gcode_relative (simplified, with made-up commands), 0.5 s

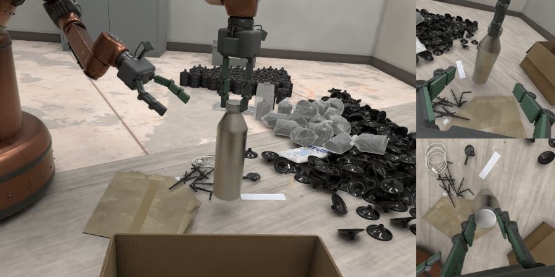R 651 -454 343, 1 -1 -100, 42 -91 2, 43. L 556 -305 299, 47 -73 -50, -84 -54 0, 124. Camera 100 -1151 609, 52 76 -39, 84 -54 6

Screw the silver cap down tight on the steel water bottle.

T1 G91 G1 X-37.3 Y56.7 Z1.2 A0.0 B0.0 C0.0 S34.5
T2 G91 G1 X-0.1 Y-0.1 Z0.0
